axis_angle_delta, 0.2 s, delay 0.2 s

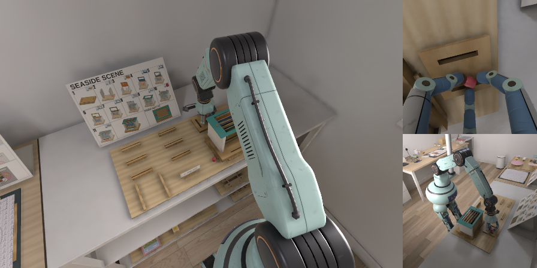R 595 -170 44, 15 -13 -98, 73 -65 20, 26, tips 0 -20 146, 18 11 147, -19 10 146. Base. Head -30 52. Camera 34 173 756, 53 -30 -79, -50 -87 0

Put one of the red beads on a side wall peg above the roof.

position: 0.0 0.0 -0.2; gripper: 1.7; thumb: 0.0 0.3 0.1; index: -0.4 -0.3 0.0; middle: 0.4 -0.2 0.0
base: 0.0 0.0 0.0
head: 0.1 0.0
